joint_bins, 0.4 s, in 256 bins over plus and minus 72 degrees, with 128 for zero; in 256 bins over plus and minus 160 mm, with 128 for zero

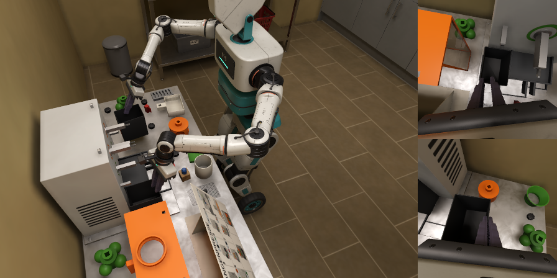R joints 89 36 -101 93 -118 62 61, 616 -159 175, 50 5 -87, 10 -100 0, 3. L joints 91 56 -96 85 -96 71 48, 585 355 199, 28 -1 -96, 28 -95 10, 17. Torso joints 363. Base. Camera 611 1007 1190, -24 -62 -75, -93 36 0

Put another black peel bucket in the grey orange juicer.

126 98 128 114 124 138 150 0 130 142 130 158 121 130 174 35 127 128 128 128
